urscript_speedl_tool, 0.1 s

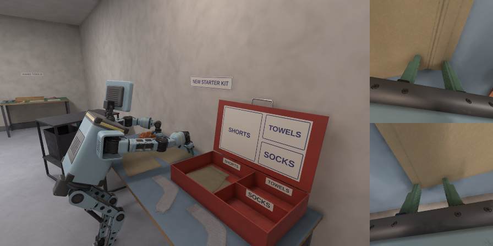R 67 720 1602, 30 92 23, -61 0 79, 44. L -272 725 1858, 1 100 0, -60 1 80, 44. Base. Camera 1561, 0 26 97, 100 -1 0

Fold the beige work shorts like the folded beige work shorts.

speedl(in_tool([0.007, -0.001, 0.015, 0.00, 0.00, 0.00]), a=5) # right
rq_move(152) # right
speedl(in_tool([0.000, 0.000, 0.011, 0.00, 0.00, 0.00]), a=5) # left
rq_move(153) # left
set_base([0.000, 0.000, 0.00])
